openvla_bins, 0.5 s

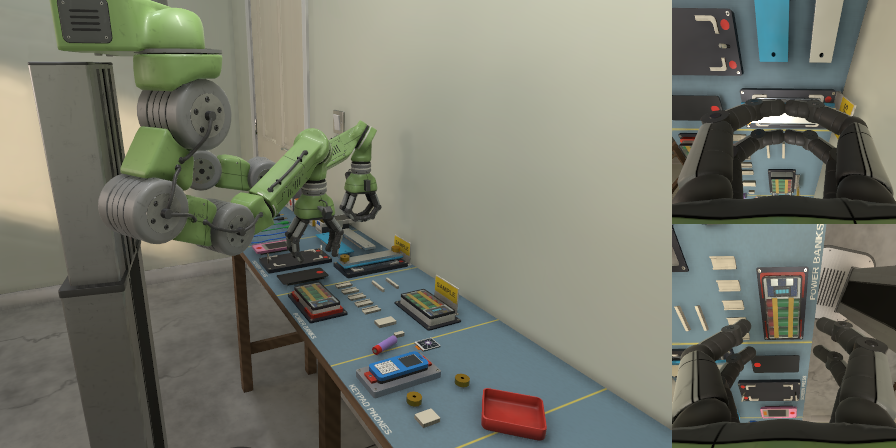R -51 68 1177, 0 95 31, -90 14 -41, 72, tips 18 -44 147, 18 44 146, -18 44 146, -18 -44 146. L 73 -10 1459, 0 95 31, 91 -13 39, 0, tips 18 7 130, 18 -6 130, -18 -6 130, -18 7 130. Base. Camera 580, 0 -95 -32

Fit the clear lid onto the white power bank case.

done
